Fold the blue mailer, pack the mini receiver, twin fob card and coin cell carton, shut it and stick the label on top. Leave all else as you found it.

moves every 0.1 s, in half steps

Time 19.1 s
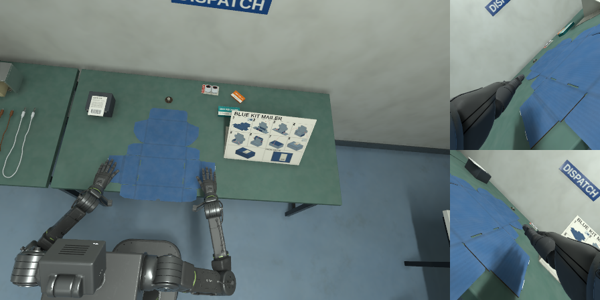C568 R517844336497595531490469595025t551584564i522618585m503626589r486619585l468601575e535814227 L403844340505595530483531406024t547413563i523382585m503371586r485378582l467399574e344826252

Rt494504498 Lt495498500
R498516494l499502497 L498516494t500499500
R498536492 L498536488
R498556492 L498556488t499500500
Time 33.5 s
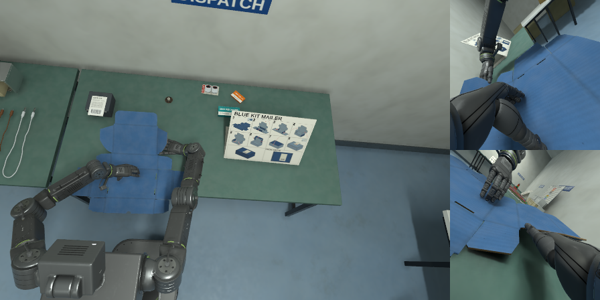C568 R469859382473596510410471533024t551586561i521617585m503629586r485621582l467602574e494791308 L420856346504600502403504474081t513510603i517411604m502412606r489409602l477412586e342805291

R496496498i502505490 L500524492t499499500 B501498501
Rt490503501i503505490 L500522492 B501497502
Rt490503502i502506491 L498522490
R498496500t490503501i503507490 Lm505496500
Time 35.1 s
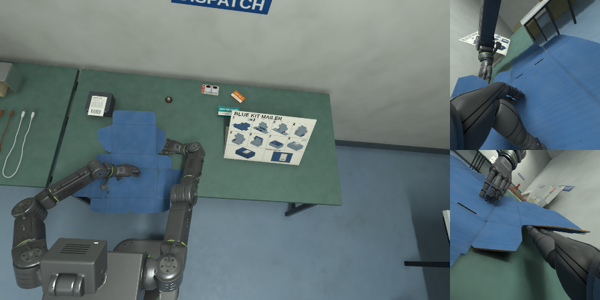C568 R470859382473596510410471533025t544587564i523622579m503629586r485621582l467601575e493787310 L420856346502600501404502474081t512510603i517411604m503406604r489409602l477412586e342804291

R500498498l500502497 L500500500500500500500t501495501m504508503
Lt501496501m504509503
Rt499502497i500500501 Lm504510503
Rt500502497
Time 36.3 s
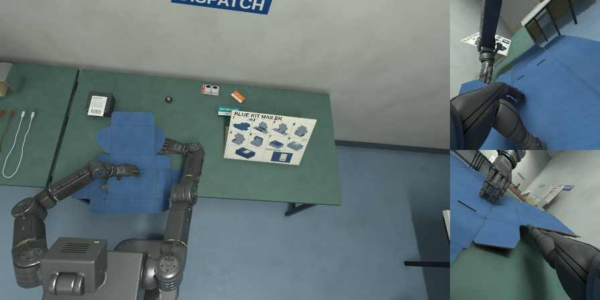C568 R470859383473596510410471533024t547588561i522620582m503629586r485621582l467601574e493787310 L420856346503600502404503474081t513508603i518411604m506414606r489409602l477412586e342804291

R486494496500496498500t501499501i500501498e513548476 Lt499503500m499499500
R484494497t500499501e513550478 Lt500502500m498498501
R486496496500496500500t499500501i501502497e507530484 Lm498496501
Ri502503497 Lm497495501
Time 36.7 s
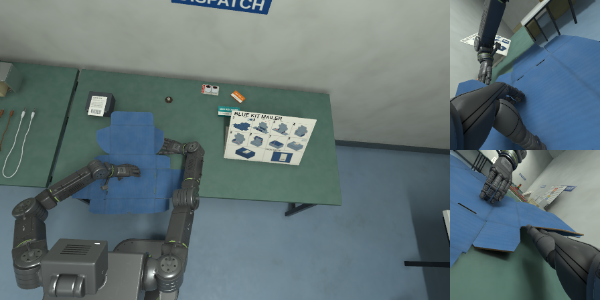C568 R469859382474596509409472532024t547587562i521619583m503629586r485621582l467601574e495793307 L421856346502600502404503474081t512509603i518411604m505415605r489409602l477412586e343804291

Ri503503497 Lm497494501
Lm497493501
Rt501500500i504503497 Lt501501499m496492501
hold
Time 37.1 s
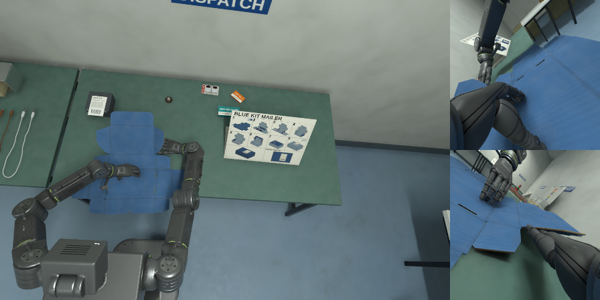C568 R468859382473596509409472532025t547587563i520620582m503629586r485621582l467602574e495794307 L421856346503600502403503474081t512509603i518411604m505415605r489409602l477412586e342805291

Ri505502497 Lm496491500
Ri505501499 Lt502500500m496490500
Lm495490500
Ri504503496 Lt502499501
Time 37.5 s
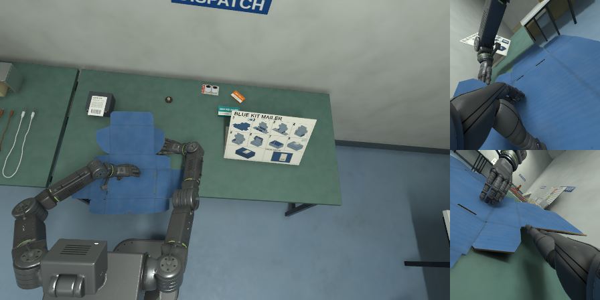C568 R468859382473596509409472532025t548587562i522620582m503629586r485621582l467602574e495794307 L421856346502600502403503474081t513509603i518411604m503410605r489409602l477412586e342805292

Rt498501500i504503495 Lt501497501m497495500
Rt497501500i504502496 Lm498498500
Lm499500500
Rt498501500i503502497
Rt497501500i502503496l500500499 Lm500502500
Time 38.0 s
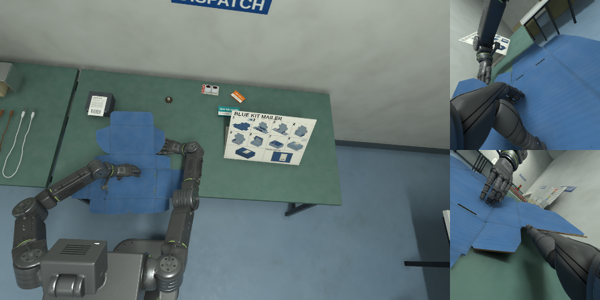C568 R468859382473596509409472531025t548587563i524620582m503629586r485621582l467602573e495794307 L421856346501600502404502474081t513508603i518411604m501405605r489409602l477412586e343804292

Ri502503495 Lm500503501
Lm501504501
Rt496501500i501503495l500502497 Lt501498500m501505502
Rt496502500i501502496 Lm501506502
Ri501503494 Lm501507502
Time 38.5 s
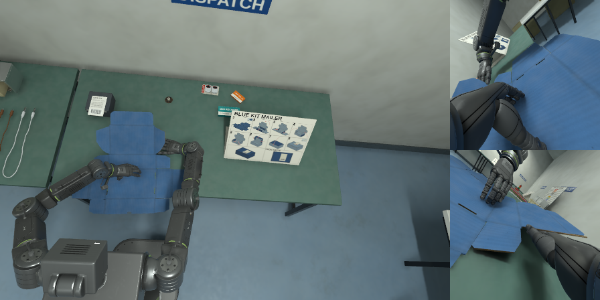C568 R468859382473596509409472531025t548587563i524620582m503629586r485621582l467601575e495794307 L421856346501600502404502474081t513509603i518411604m502405604r489409602l477412586e343804292

Ri501503494 Lm501508502
Ri500503494 Lm501509502
Ri500504493 Lm501510502
Ri500504492 Lm501511502
Ri501505491
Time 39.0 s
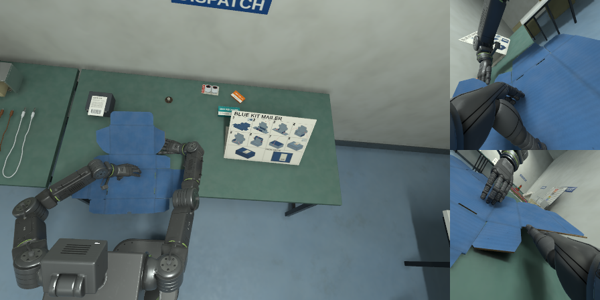C568 R468859382473596509409472531025t547587563i523620582m503629586r485621582l467601574e495794307 L421856346501600502404502474081t513510602i518411604m502406604r489409602l477412586e343805292

Ri501505490 Lm502512503
Ri501505490 Lt500497501m502513503
Rt497501500i501505490 Lm502514503
Ri500502494
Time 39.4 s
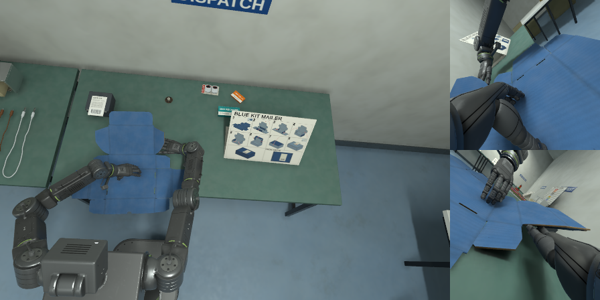C568 R468859382473596509409472531026t545588562i523624575m503629586r485621582l467602574e495794307 L421856346502600502404502473081t514511602i518411604m502407604r489409602l477412586e343805292

Rt498501500i500503495 Lm502515503
Rt501500500i500502497
Rt502499500i501502498 Lt499496501m503516503
Rt501499500i501501500
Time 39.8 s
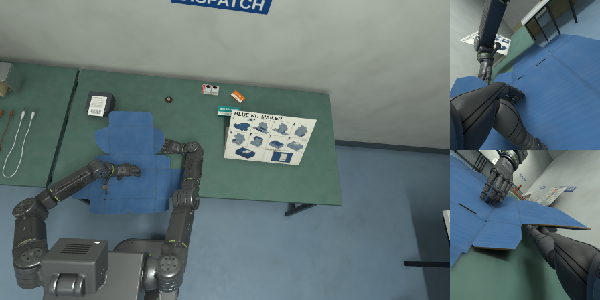C568 R468859382473596509409472531026t545588563i522624574m503629586r485621582l467602574e495794307 L421856346502600502404503473081t514511603i518411604m503407605r489409602l477412586e343805292

Rt502499500 Lm503517502
Ri501500501
Lm503518502
Ri501499502l499500500 Lm502517502
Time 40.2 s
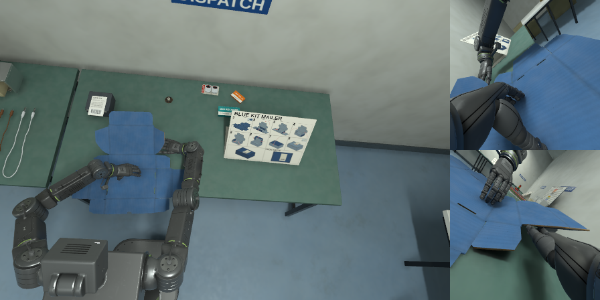C568 R468859382473596509409472531027t545587563i522624576m503629586r485621582l467602573e495794307 L421856346502600502404503473081t514511603i518411604m504409605r489409602l477412586e343805292

Rt501501499i501499502 Lt498496500m502517502
R498498496500502500500i501499502l500500499 L492524494t498495501m502517502
R496502492502510504500t503500498i500499502 L492528494
R494506486504518510500t502500498i500498503 L494534494t498495501m501517503
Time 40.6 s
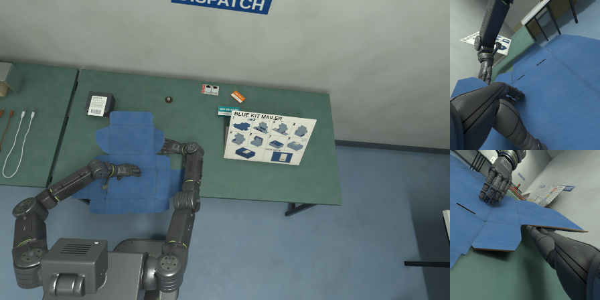C568 R468859382473596510410471534026t544588563i523623578m503629586r485621582l467601575e496796305 L421856346502600502404503473081t514511602i518411604m504410604r489409602l477412586e343805292

R489508482506526514500t503500498i499498503l500500499 L492540494t498495501m501517503
R487508480508526514500t504500498l499503497 L492544494m501517503
R490506486506520512500 Lt498494501
Rt507499498i500499501
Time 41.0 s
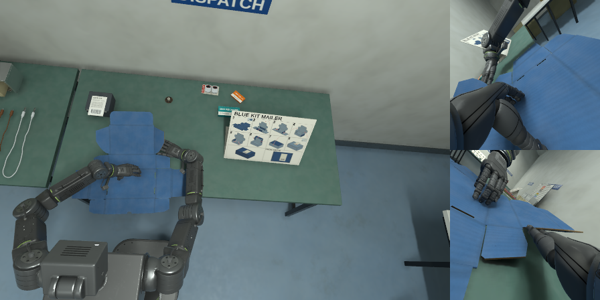C568 R467860380468593518418463544024t547588562i521620582m503629586r485621582l467602573e501810294 L421856346503600503404503473081t513512602i518411604m504411605r489409602l477412586e343805292

Rt505499498 Lt497494501
Rt501499500l500500499
hold
R496500502t497500502i503502498 Lm501516504
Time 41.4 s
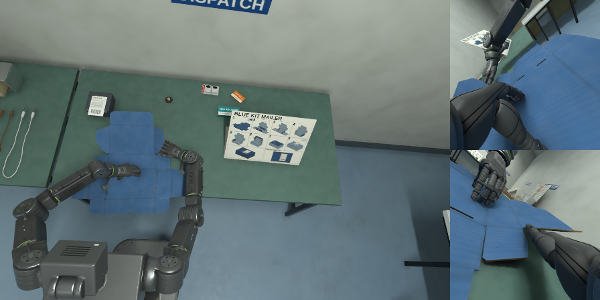C568 R466860379467593518419462545025t549587561i521619583m503629586r485621582l467601574e501811293 L421856346503600503404503473081t513512602i518411604m504411604r489409602l477412586e343805292

Rl501500500
Ri503502498l500502497 Lm500516504
R498502500i503502498 B501499502
R498502498500500498500i503500499 L488546492496504502500t496494501 B501496504
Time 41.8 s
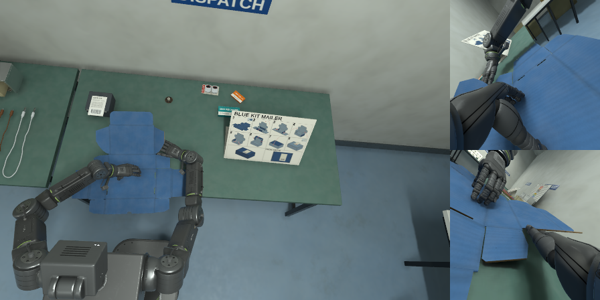C568 R466860379467593518419462544025t547587563i521620582m503629586r485621582l467601574e501811293 L421856346503600503404504473081t513512602i518411604m504410605r489409602l477412586e343805292

R498502494500502498500i503499500 L488546492 B502493507
R500502490500504498500i504501497 L486546490496506504500 B503490509
R500502488500506500500 L486546488496508504500 B504488511
R502502486500506500500i503504494 L486546488496508504500 B505487513
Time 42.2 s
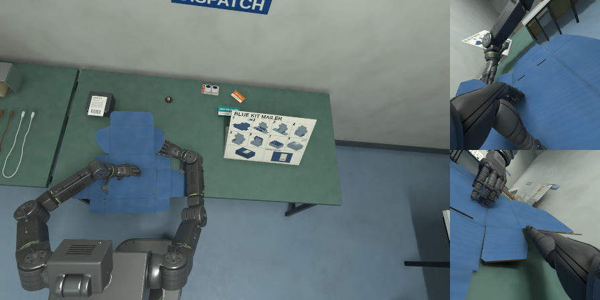C568 R466860380468593518418463544024t547587563i523618584m503629586r485621582l467601574e505813293 L421856346503600503404504473081t513512602i518411604m504411605r489409602l477412586e345805290

R502502484500506500500i502504494 L486546488496508504500 B505487513
R500502484500506500500i501504493 L486546488496508504500m500515503 B505487513
R500502484500506500500i501504493 L484546488496508504500 B505487512
R500500486i500504493 L486546490496508504500 B504489511
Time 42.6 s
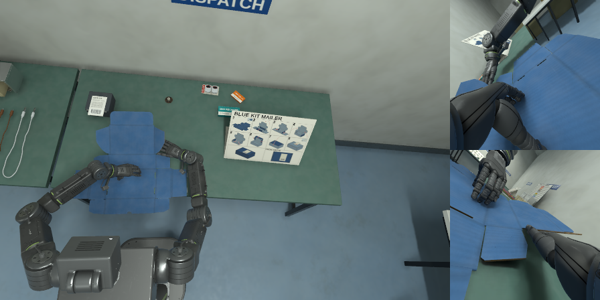C568 R466860380468593518418463544024t547587563i524619583m503629586r485621582l467602574e510817293 L422856346503600504404504473081t513513602i518411604m504411605r489409602l477412586e347805288

R500502490500504500500i500504493 L486544492 B503491509
R498500492500504500500i500503493 L486544491494506504500t496493501 B502493507
Ri500504492 Lm499514503 B501496504
Ri500502495
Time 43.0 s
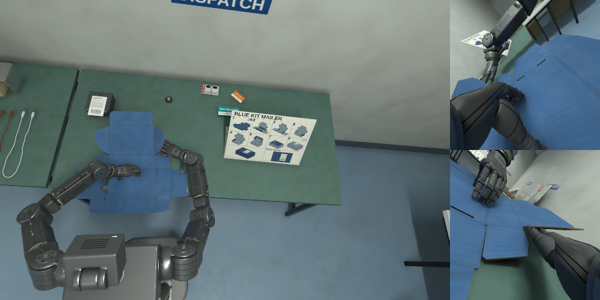C568 R467860379468593518418463544025t547587563i523621579m503629586r485621582l467602574e513819292 L421856346503600503404504473081t513512602i518411604m503411605r489409602l477412586e348804287

Ri501505491 Lm500514503
Ri501503496
Lm501514503
Ri501501499l499500500
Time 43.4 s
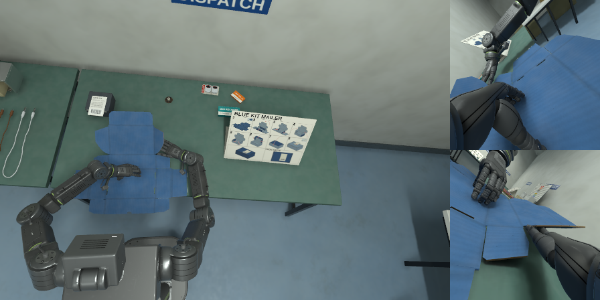C568 R467860379468593518418463544026t547587563i523622577m503629586r485621582l467602573e513819292 L421856346503600503404504473081t513512602i518411604m503411605r489409602l477412586e348804287

hold
Ri501501500 Lm501514504
Ri501501500l500501498
Rt500501499l500501499
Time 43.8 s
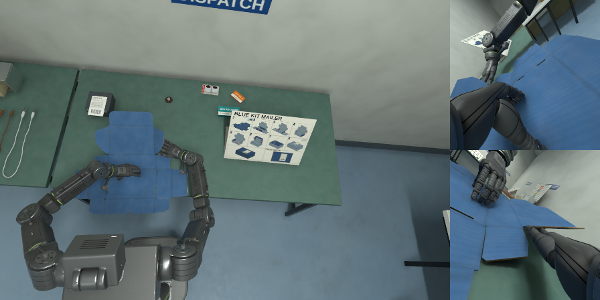C568 R466860379468593518419463544026t547587563i522622578m503629586r485621582l466602573e513819292 L421856346503600503404504473081t513512602i518411604m503410605r489409602l477412586e348804287

Ri502500500 Lm501514503
Ri502500500l500500499
Ri502500500l500500499
Rt500500499i502500501l500501498
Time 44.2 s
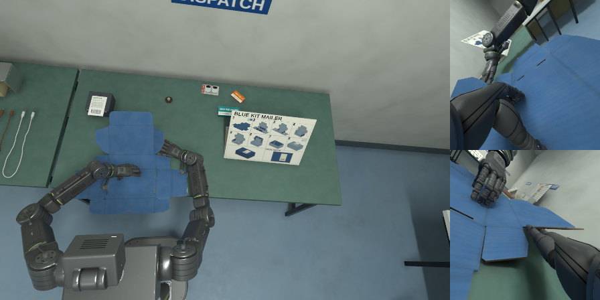C568 R466860379468593518419463545025t548587562i522622579m503629586r485621582l467602573e513819292 L421856346503600503404504473081t513512602i518411604m503410605r489409602l477412586e348804287

R498502504500500500500t499500500 L498502504500500500500
Ri503500500l500501499
R498502502
hold
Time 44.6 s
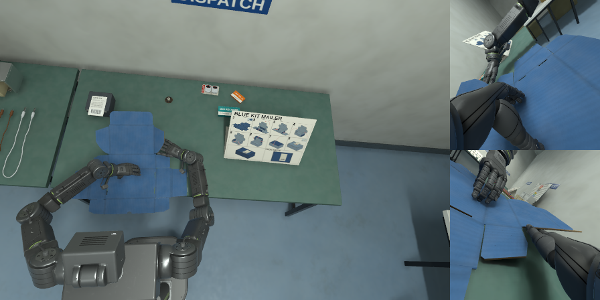C568 R466860380467593518419463545025t548587562i523620581m503629586r485621582l466603571e513819292 L421856347504600503404505473081t510508603i518411604m505416607r489409602l477412586e348804287

Ri502501499 Lt499498500m499508501
Lt501499500m499506500
Ri501500499 Lt503503501m499503500
Lt503504501m499500500
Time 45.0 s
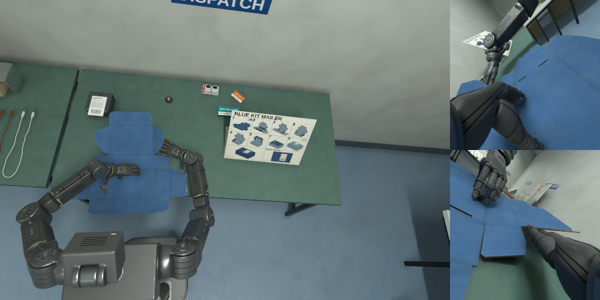C568 R466860380468593518419463545025t547587562i524620582m503629586r485621582l466603571e513819292 L421856347504600503404505473081t510508603i518411604m504419607r489409602l477412586e348804287

Ri500501498 Lt503504500m499498500
Ri500501499 Lt503502500m499496500
Ri499500500 Lm499495499
Ri499500500 Lm499494499
Lm499492499
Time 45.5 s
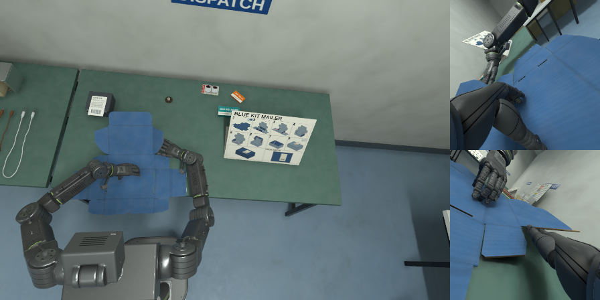C568 R466860380468593518419463545024t547587562i523619582m503629586r485621582l466603571e513819292 L421856347504600503404504473081t513511603i518411604m503416606r489409602l477412586e348804287

Ri500502498 L500512498m500493499
L498518496m500494499
R496494504498490496500 L498520496
R491492512497478490500i501502498 Lm500496500
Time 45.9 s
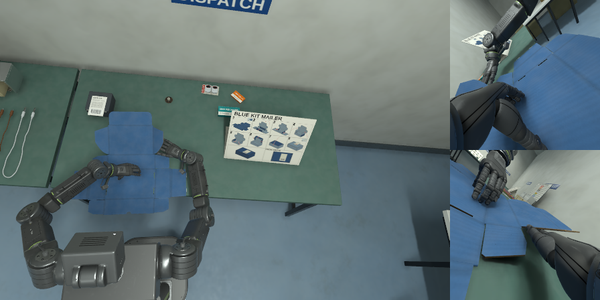C568 R466860380468593517418463544025t547587562i522620581m503629586r485621582l466603571e513818292 L421856347503600503404504473081t513512603i518411604m503411605r489409602l477412586e348804287

R487488517495468486500
R483486521493464484500
R484476507495468486500t501500500 Lm501496500
R489466487495474488500i503501498 Lt501498500
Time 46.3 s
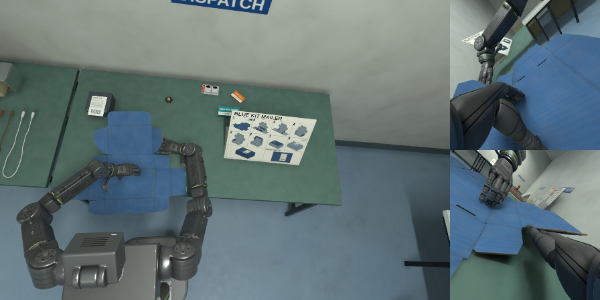C568 R465859382472595510410470532025t548587562i520620582m503629586r485621582l466603571e510811302 L421856347503600503404504473081t513513602i518411604m502410605r489409602l477412586e348804287

R492458470497478488500t499500501 Lt500497501
R494454462497480490500t497501501i504502497 Lt500496501
R492456456499478490500i505504496e536494494
R489458447498476492500e544490494 Lt500494502m502497501
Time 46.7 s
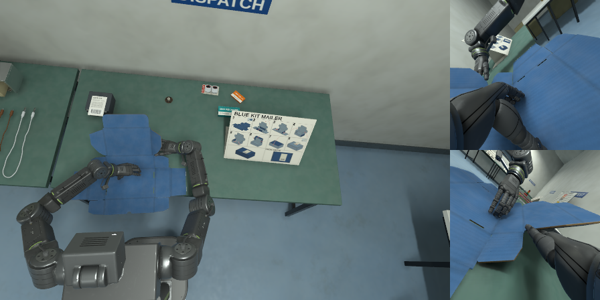C568 R464853378477597505405476521025t549586563i520619583m503629586r485621582l466603571e513810302 L421856347503600503404504473081t513513602i518411604m503410605r489409602l477412586e348804287

R487466443498478494500t497501500i506503496e551490491
R489474441498480496500i506501498e549492487 Lt500493502
R491484453t497502499e537494490 Lt500492502
Rt496502499i506502497
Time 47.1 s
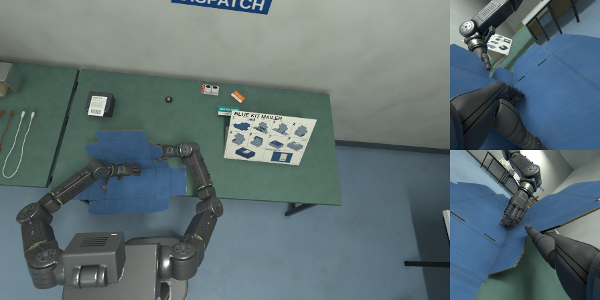C568 R464847370479598502403479510026t549586563i521621581m503629586r485621582l466603571e521809300 L421856347503600503404504472081t513513602i518411604m503410605r489409602l477412586e348804287

R496506500500500500500t495503499 Lt500491502
R499520526500508500500i506501497e487490517 Lt501490503m503499501
R503530546500512498500i506501498 Lt501489503l497499500
R509538555500516498500t497502499i505500499 Lm503500501
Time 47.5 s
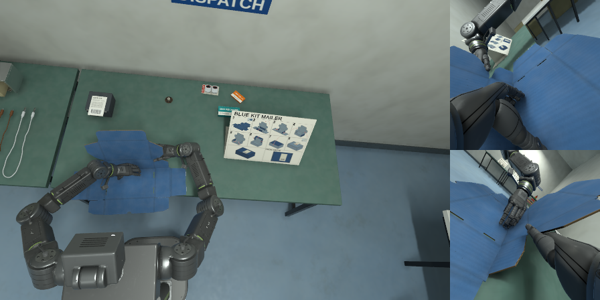C568 R464849372478598502403478512026t548587562i524622579m503629586r485621582l466603571e520808301 L421856347503600504404504472081t513512603i518411604m503408605r489409602l477412586e348804287

R527540548500516496500t496501500i503500501 Lt500491502l499500500
R550540533502514496500i502499501 Lm502502500
R571540516502510494500t496501501 Lt499492501l501500500
R582540502500508494500t500500501i501498501 Lt499493501
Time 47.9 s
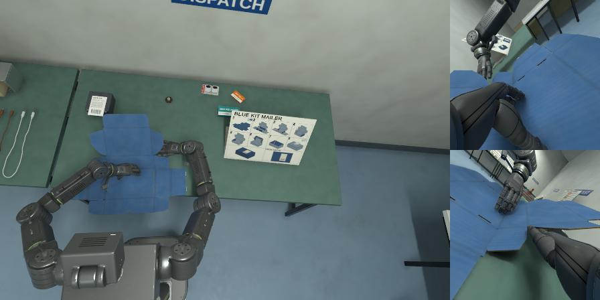C568 R470855378480598504404480520024t545588562i527621580m503629586r485621582l466603571e518806304 L421856347502600503404503472081t513512603i518411604m504408605r489409602l476412586e348804287

R583536487500508494500t502499501i498499501 Lt499493501m501503501
R580532474500508496500i497500501 Lt499494501m502504501
R559522475i496500501 Lt499495500m502505501
R535512482500504498500t501500500 Lt499495501m502505502
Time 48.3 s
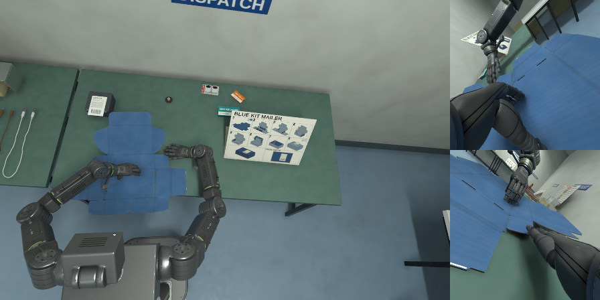C568 R481860376483598504404482523025t546587563i524621580m503629586r485621582l466603571e525808299 L421856347502600503404503472081t513512602i518411604m504407604r489409602l477412586e348804287

Rt501500500i499499501 Lt499494501m501506502
Ri499499501
Ri500500501 Lm501506502
Rt499500500
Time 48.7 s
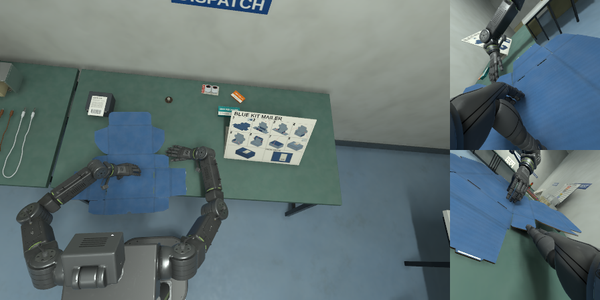C568 R485861374483598505405483525025t547587563i522620581m503629586r485621582l466603571e526809298 L421856347502600503404503472081t513513602i518411604m503408605r489409602l477412586e348804287

Lt499493501m502507502
Ri500500499
R498502502i500501498 Lt498493501m502508502
hold
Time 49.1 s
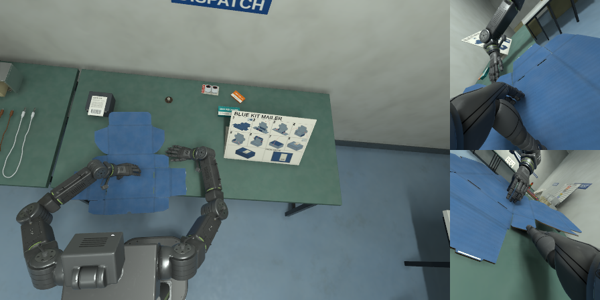C568 R484861374483599505405483525025t546587563i522620583m503629586r485621582l466603571e526808298 L421856347502600503404503472081t513512602i518411604m503408605r489409602l477412586e348804287

Ri500501499 Lm502509502
R500502502
Lt498493502m502510502
Ri500502498
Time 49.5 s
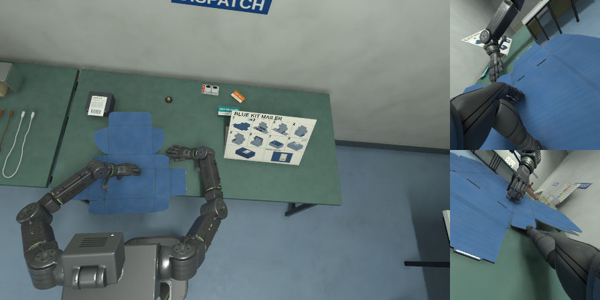C568 R484862374483598505405483525025t546587563i522621582m503629586r485621582l466603571e525808298 L421856347503600503404503472081t513513602i518411604m503409605r489409602l477412586e348804287

hold
Lt498492502m502510502
hold
Lm502510502
Lm502511502
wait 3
Lm502512502
hold
Lt497493501
hold
Lm502513503
Lt497492502
hold
hold
Lm502513502
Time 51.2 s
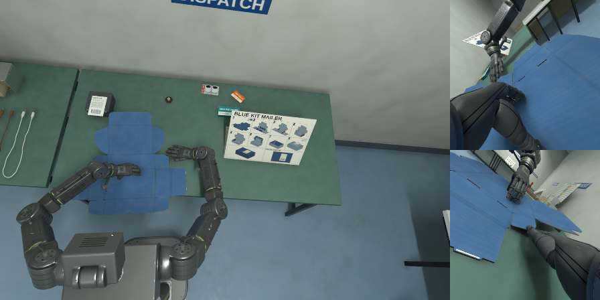C568 R484862375483598505405483525025t546587563i522621581m503629586r485621582l466603571e525808298 L421856347504600504404504472081t512513602i518411604m503410606r489409602l477412586e348804287

hold
Lt498493501
hold
hold
Lt497492501
Lt497492502m502514502
Lm502514501
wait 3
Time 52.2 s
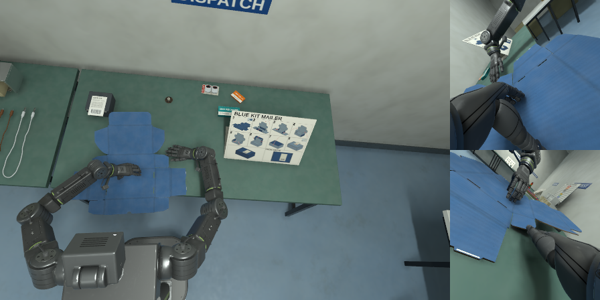C568 R485862375483598505405483525025t546587563i522621581m503629586r485621582l466603571e525808298 L421856347503600503404504472081t512514602i518411604m503411605r489409602l477412586e348804287

R496504466500498500500 Lt498492502
R491504437500496500500 Lt498492501
R492490425498492500500i501500500
R491470435498490500500
